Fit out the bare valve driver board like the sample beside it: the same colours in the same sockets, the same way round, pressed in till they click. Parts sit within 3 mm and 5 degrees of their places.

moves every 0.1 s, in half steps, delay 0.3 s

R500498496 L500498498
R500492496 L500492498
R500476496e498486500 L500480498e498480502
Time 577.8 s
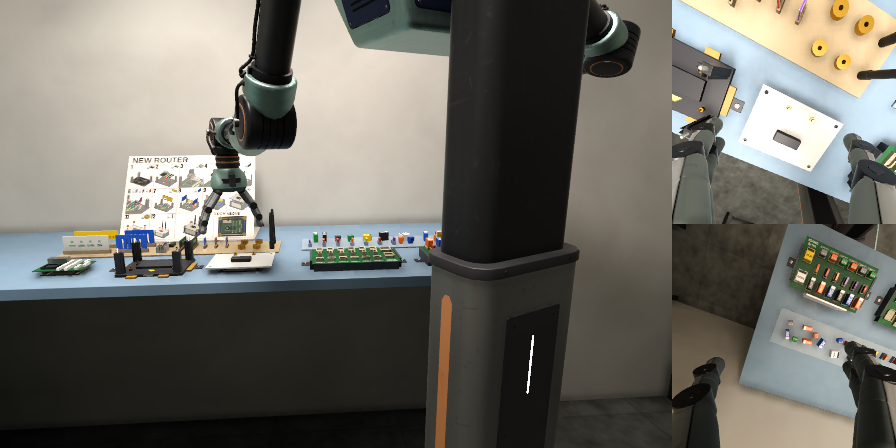C513 R605517558500600500411500454126t500425646i512574647m488574647e657457497 L433558510500600500589500546126t500575645i512426647m488426647e470496439

R500460496e498468500 L498462496e498462502
R500450496e498458500 L498450496e498452502
R500450494e498458500 L500452496e500454502
R500456496e496466500 L500460498e500454502
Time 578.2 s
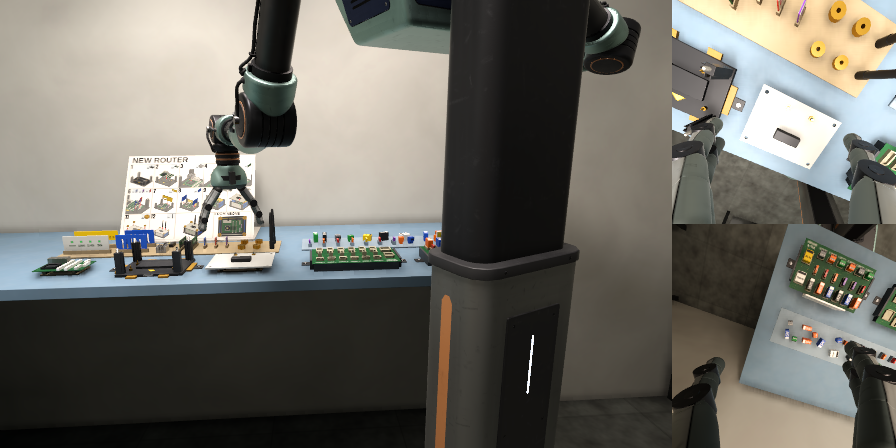C513 R605513558500600500411500454126t500425646i512574647m488574647e657453498 L433554510500600500589500546126t500575645i512426647m488426647e470493439

R500472496e494480498 L500474498e498464502
L498488498
hold
hold
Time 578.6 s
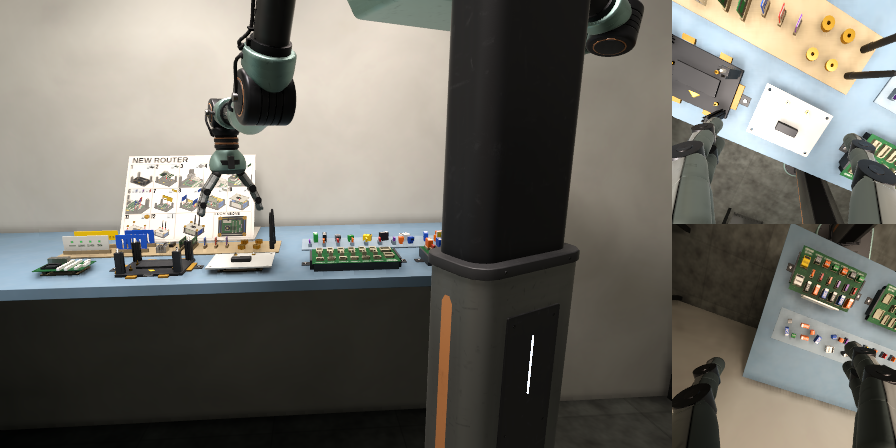C513 R605504558500600500411500454126t500425646i512574647m488574647e657445497 L433546510500600500589500546126t500575645i512426647m488426647e470484439

hold
hold
L500498496 B500501503
R500496496 B498504515
B496509532
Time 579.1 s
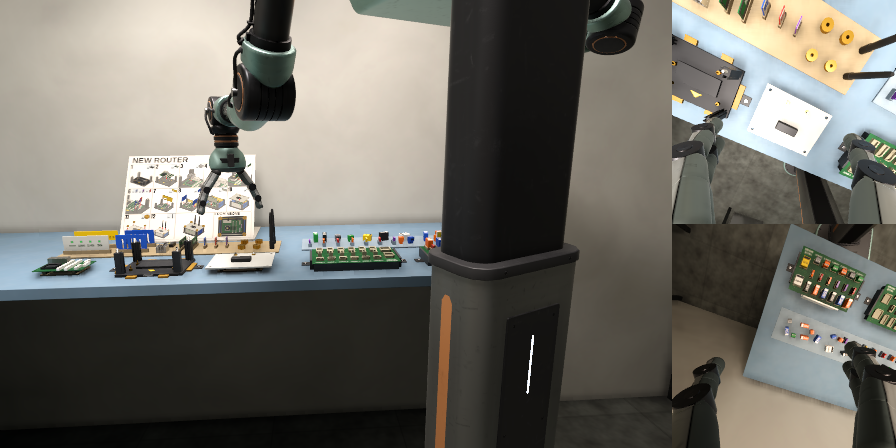C513 R605505558500600500411500454126t500425646i512574647m488574647e657444497 L433546510500600500589500546126t500575645i512426647m488426647e470484439

B494513549
B493516561
B492518568
B492519569
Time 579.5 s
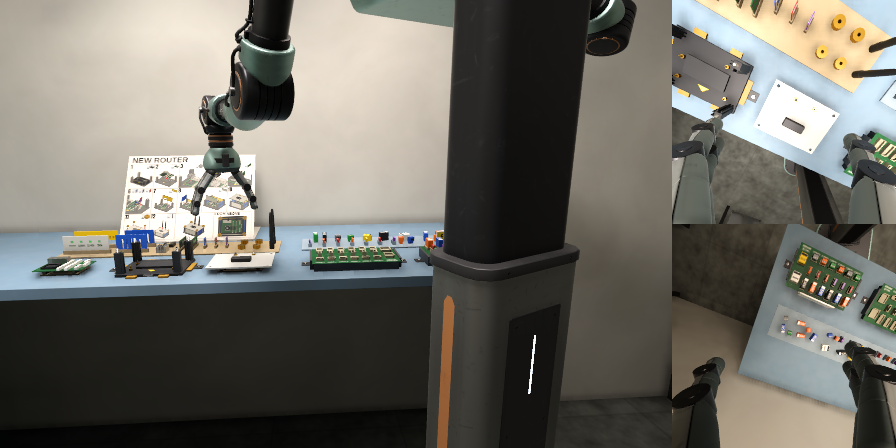C513 R596505560500600499414499449126t500425646i512574647m488574647e648444503 L427546502499600499586501551126t500575645i512426647m488426647e466484430

B493517563
B494514554
B496510541
B498506523
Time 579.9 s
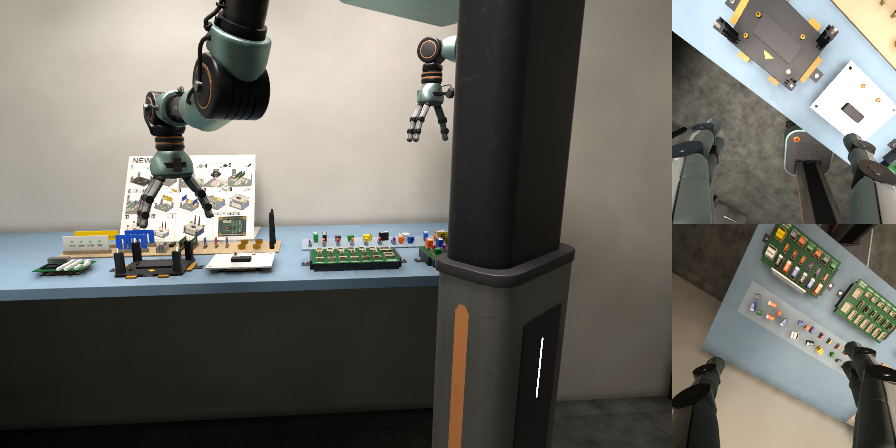C513 R561504559500600500426500433126t500425646i512574647m488574647e624444514 L406546469500600500574500567126t500575645i512426647m488426647e460484407

B500502511
B502502518
B505503536
B507505552
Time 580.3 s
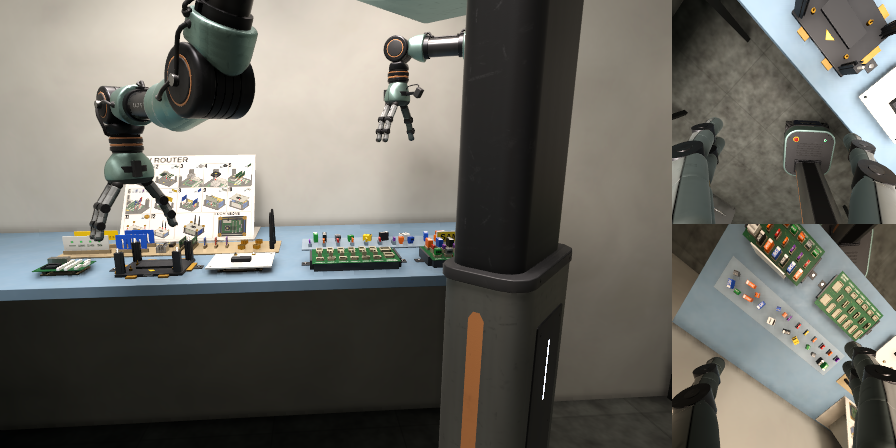C513 R545504556500600500433500426126t500425646i512574647m488574647e614445518 L399546451500600500567500574126t500575645i512426647m488426647e459484398

B508506559
B508507557
B507506549
B505504531
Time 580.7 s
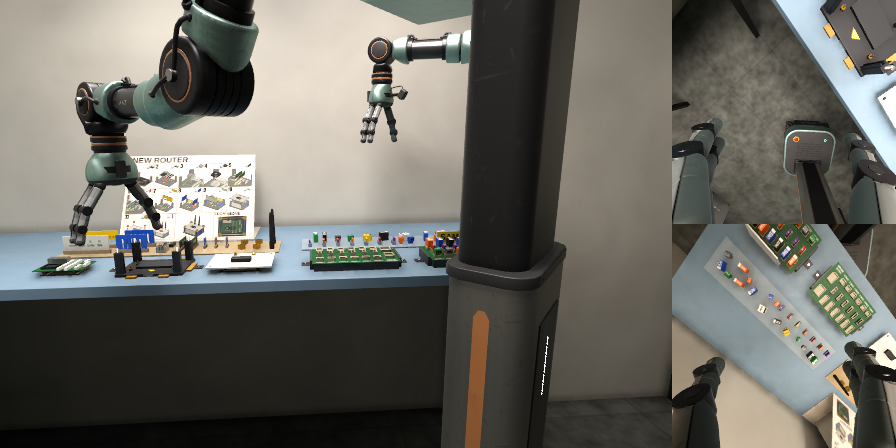C513 R526505557500600499441499419126t500425646i512574647m488574647e595445527 L393546437500600499559501581126t500575645i512426647m488426647e457484388

R510498500
hold
hold
hold
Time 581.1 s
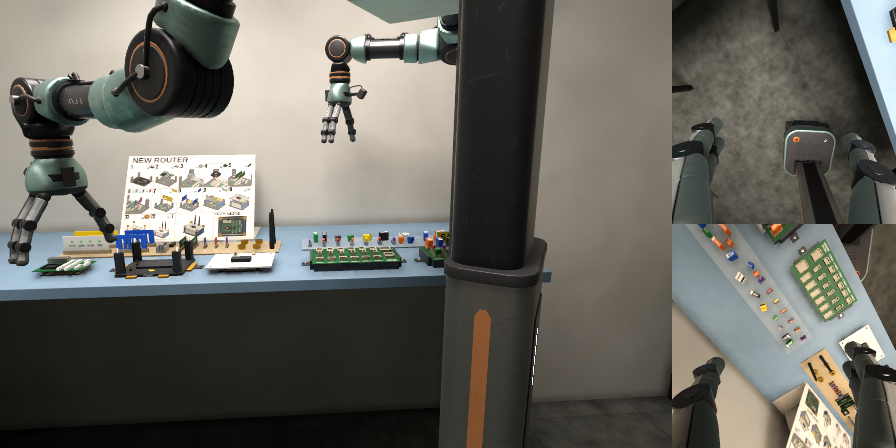C513 R502504553501600500452500412126t500425646i512574647m488574647e580444532 L386546417500600500548500588126t500575645i512426647m488426647e457484379

hold
hold
hold
hold
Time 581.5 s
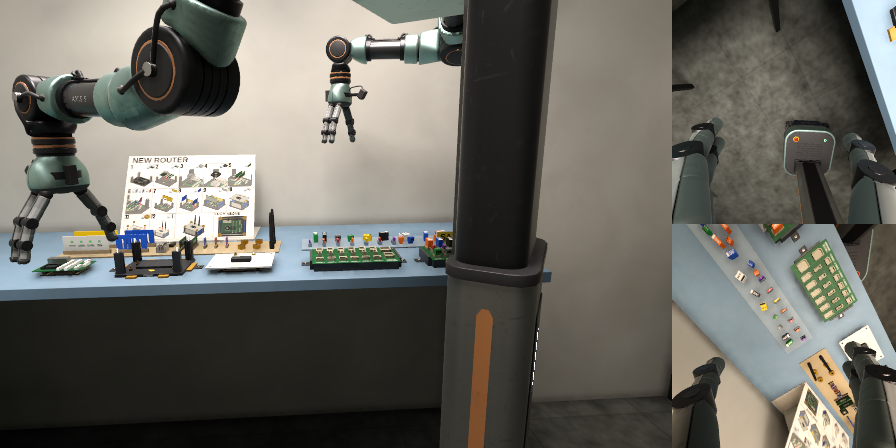C513 R504505554500600500452500412126t500425646i512574647m488574647e580445531 L387545419500600500548500588126t500575645i512426647m488426647e457484380

hold
R504498498500502500500t500501500i500499500m500499500
R502498497500508500500t500510500i500490500m500490500
R502500497500520500500t500512500i500488500m500488500
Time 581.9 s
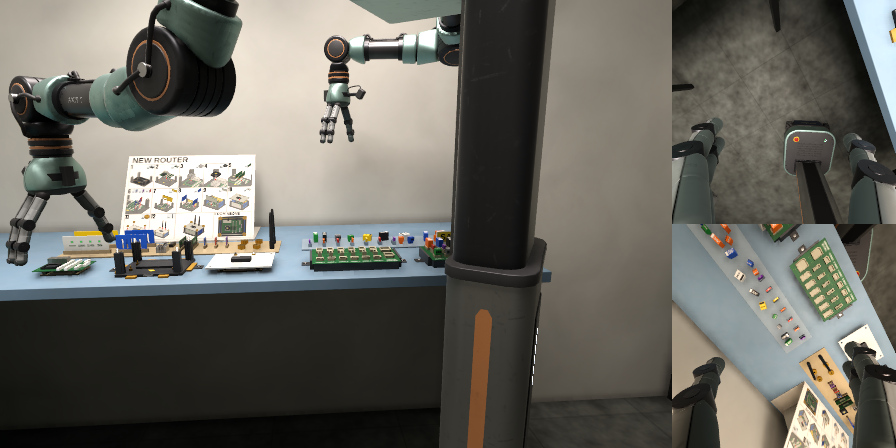C513 R503504554500600500452500412126t500425646i512574647m488574647e580445531 L387546418500600500548500588126t500575645i512426647m488426647e457484380

R502506497500532500500t500511500i500489500m500489500
R504514498500544500500t500508499i500490499m500490499
R508524499500552500500t500507500i500489500m500489500
R513534500502558501500t500506500i500489500m500489500
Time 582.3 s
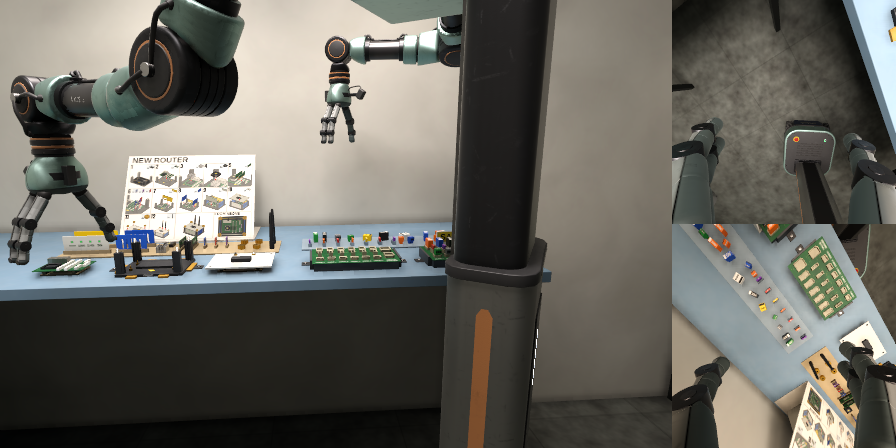C513 R504505554500600499443500418112t500435646i512563647m488563647e580445531 L387546418500600500548500588126t500575645i512426647m488426647e457484380

R514542501502562501500t500506500i500488500m500488500
R514546501500560500500t500507500i500489500m500489500
R516550502500560500500t500507500i500489500m500489500
R518554503501560498500t500508500i500488500m500488500
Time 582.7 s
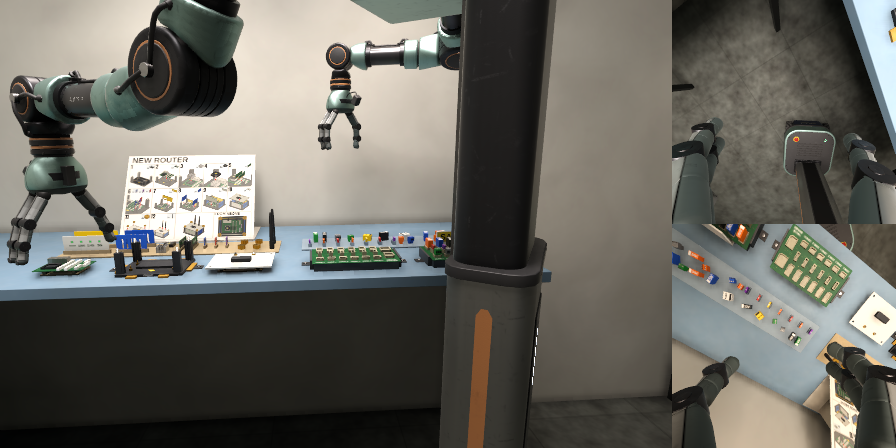C513 R505511554500600500417500445092t500443646i512552647m488552647e581448529 L387546418500600500548500588126t500575645i512426647m488426647e457484380

R521554506501560498500t500509500i500488500m500488500 L500498497
R522552504500560500500t500509500i500488500m500488500
R525554507502562501500t500509500i500488500m500488500
R525554507502562501500t500509500i500489500m500489500
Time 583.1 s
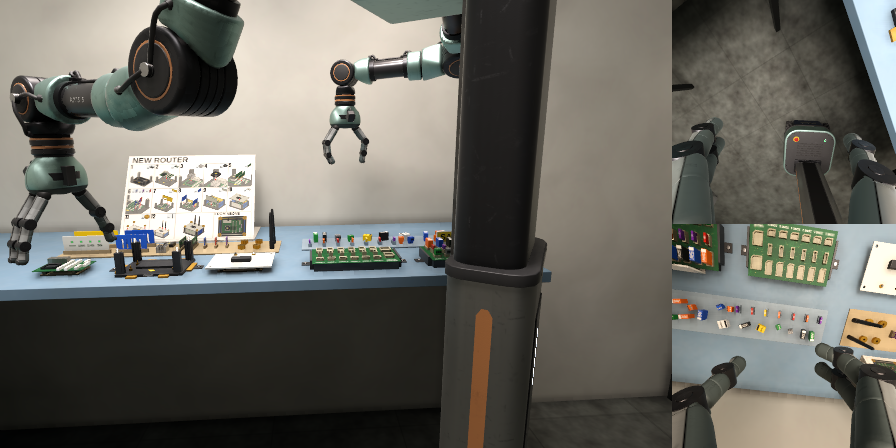C513 R508522556500600500401500485070t500451646i512538647m488538647e582455525 L387546418500600500548500588126t500575645i512426647m488426647e457484380

R527554508500562500500t500512500i500494500m500494500
R527552508500560500500t500512500i500495500m500495500
R525552507500560500500t500512500i500498500m500498500
R525554507502560501500t500502499i500497499m500497499
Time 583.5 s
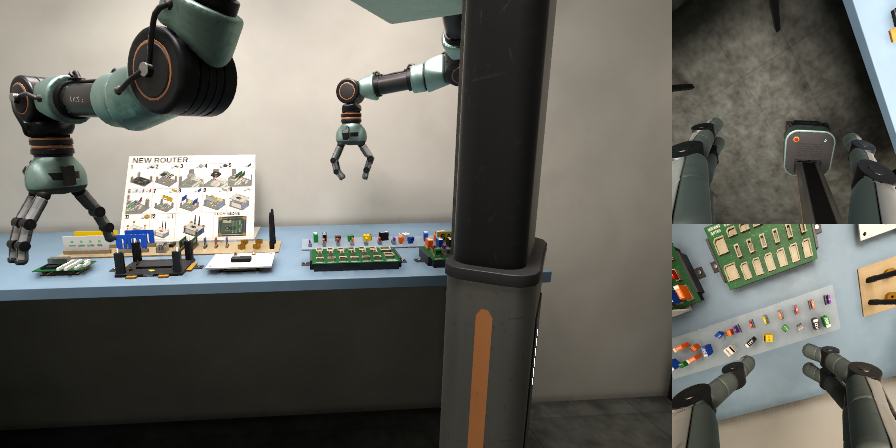C513 R513534558500600500405500530046t500462646i512525647m488525647e582460521 L387546418500600500548500588126t500575645i512426647m488426647e456484380

R524552505503558500500t500505498i500495498m500495498
R524554505500560500500t500502500i500499500m500499500
R521552506500562500500t500507499i500497499m500497499
R518552506500562500500t500509498i500495499m500495499
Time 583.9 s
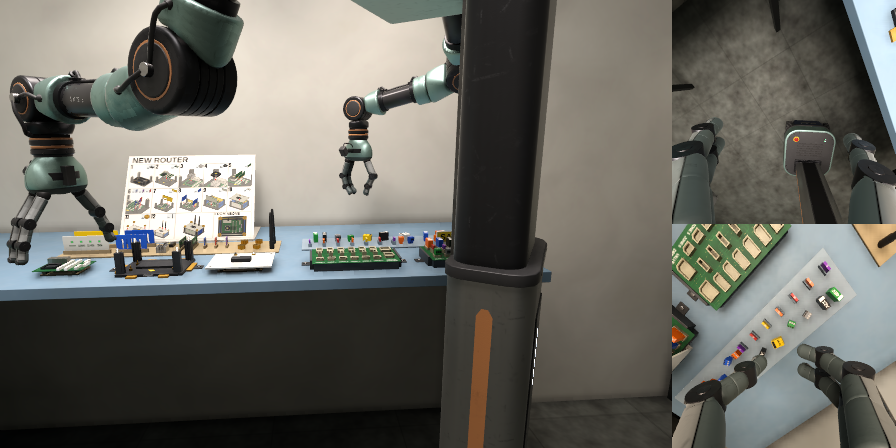C513 R519546560500600500426500567032t500472646i512522647m488522647e582465517 L387546418500600500548500588126t500575645i512426647m488426647e456484380

R515554504503562500500t500501500i500502500m500502500
R512552501503560500500t500499501i500503501m500503501
R510550500500560500500
R507542500500558500500
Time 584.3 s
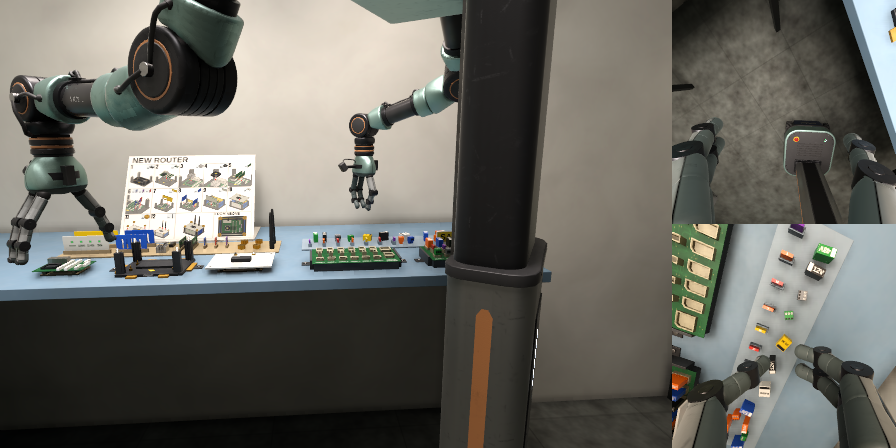C513 R523558561500600499462501592021t500480644i512518645m488518645e578470513 L387546418500600500548500588126t500575645i512426647m488426647e456484380

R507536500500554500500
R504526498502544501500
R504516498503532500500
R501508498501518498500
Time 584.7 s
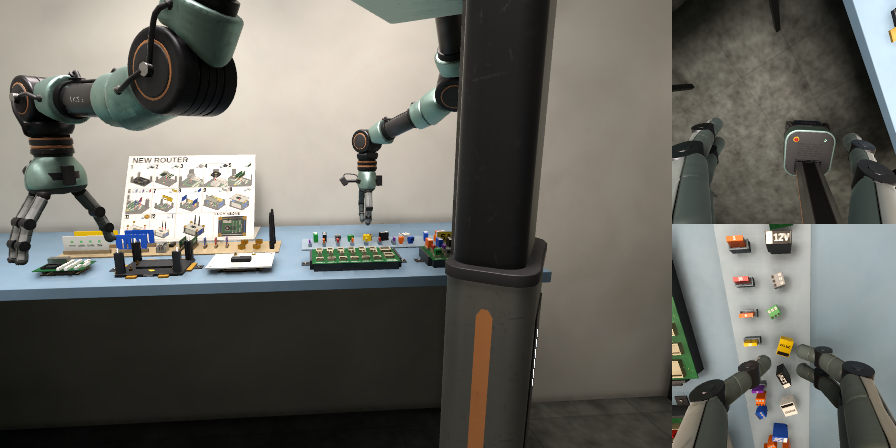C513 R524568562500600499504501600027t500477645i512521646m488521646e573475510 L387546418500600500548500588126t500575645i512426647m488426647e456484380

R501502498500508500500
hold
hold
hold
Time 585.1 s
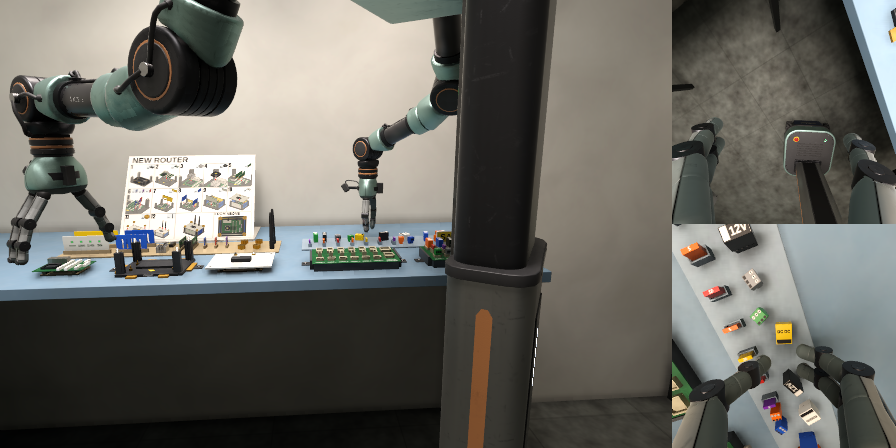C513 R525572562500600500524500597027t500477645i512521646m488521646e571476509 L387546418500600500548500588126t500575645i512426647m488426647e456484380

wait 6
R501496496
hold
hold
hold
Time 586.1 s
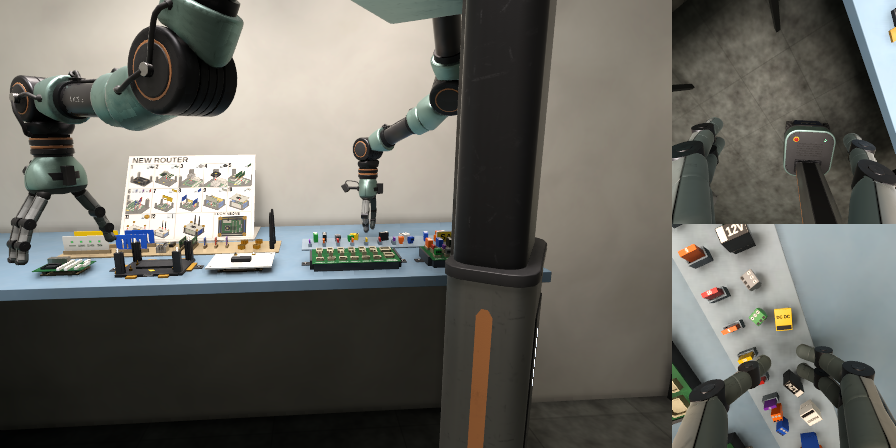C513 R525572562500600500524500597027t500477645i512521646m488521646e572476509 L387546418500600500548500588126t500575645i512426647m488426647e456484380

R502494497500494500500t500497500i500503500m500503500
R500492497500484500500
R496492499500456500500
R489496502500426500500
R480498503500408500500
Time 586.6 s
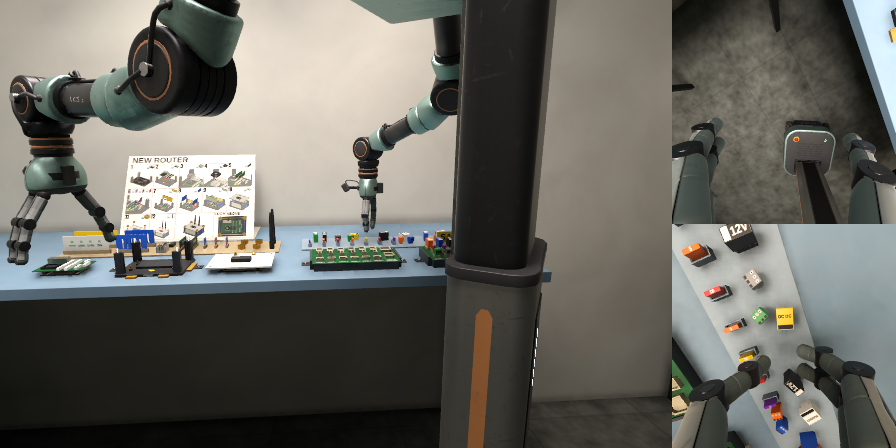C513 R525571562500600500519500598031t500475645i512523647m488523646e572476509 L387546418500600500548500588126t500575645i512426647m488426647e456484380

R474498505502400501500
R470496507502394501500
R470496507500394500500
R474498505501394498500
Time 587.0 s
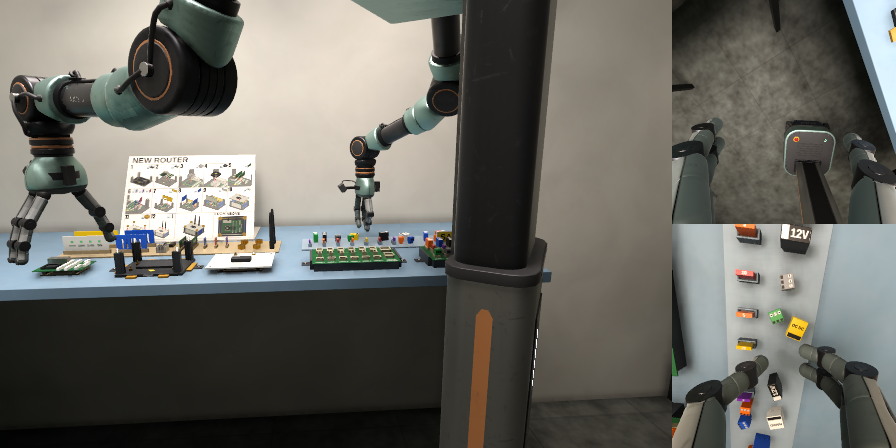C513 R521571563500600500460500592033t500474645i512524647m488524647e569477509 L387546418500600500548500588126t500575645i512426647m488426647e456484380

R480498503501402498500
R487502500500426500500
R494504501500454500500
R500504497500478500500
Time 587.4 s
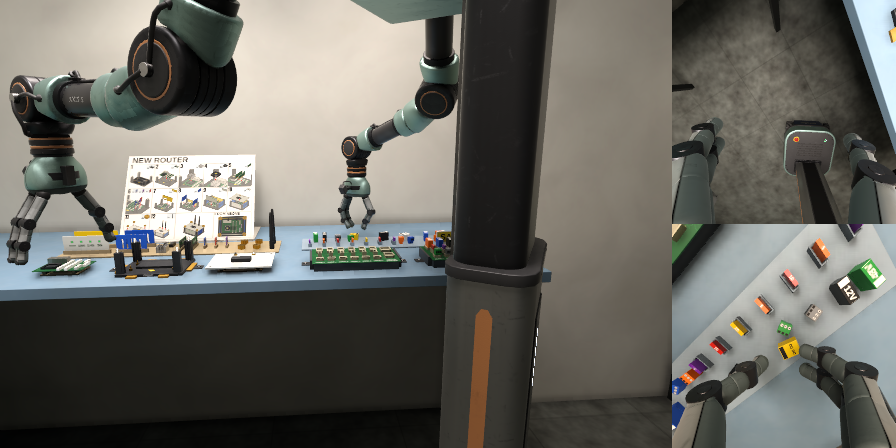C513 R515571564500600500409500541033t500474645i512524647m488524647e563478510 L387546418500600500548500588126t500575645i512426647m488426647e456484380

hold
hold
R501496498
hold
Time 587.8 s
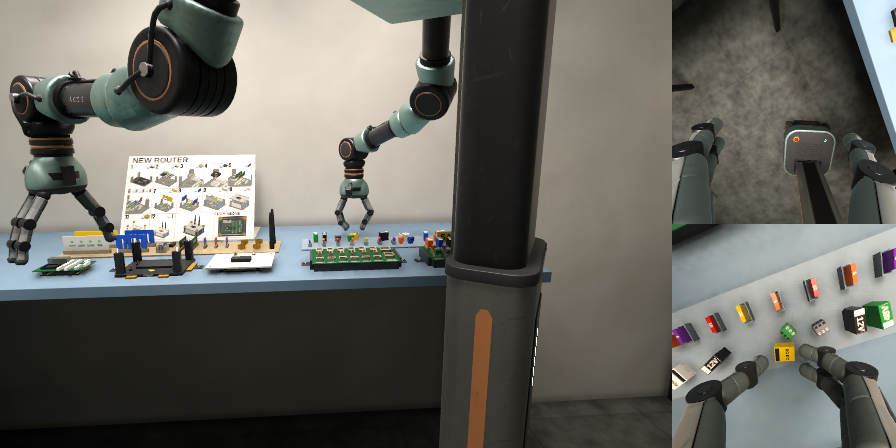C513 R514572565500600500402500521033t500474645i512524647m488524647e561479510 L387546418500600500548500588126t500575645i512426647m488426647e457484380

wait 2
R501502498
R500506500
R500512500
R500518500
R502522497
